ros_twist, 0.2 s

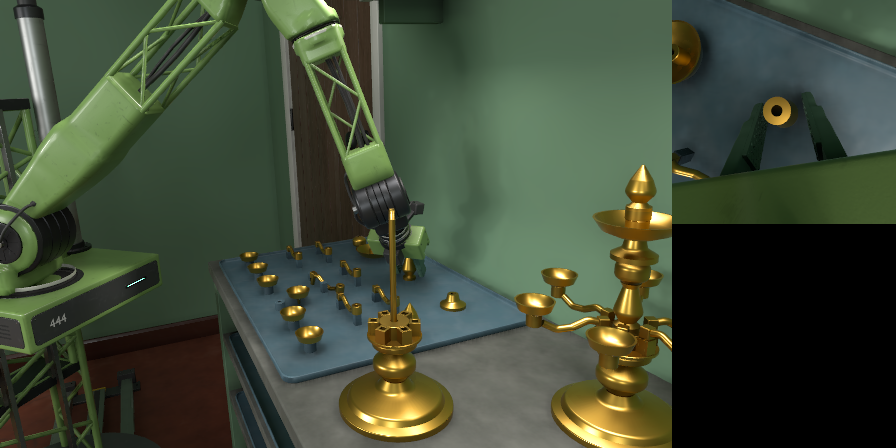R 757 342 779, 7 62 -78, 99 -12 0, 42. Base. Camera 1014 -697 1170, -37 89 -25, 93 37 -5

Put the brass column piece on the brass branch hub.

twist: {linear: {x: 0.000, y: 0.000, z: 0.000}, angular: {x: 0.00, y: 0.00, z: 0.00}}
gripper: {position: 0.016}
cmd_vel: {linear: {x: 0.000, y: 0.000}, angular: {z: 0.00}}
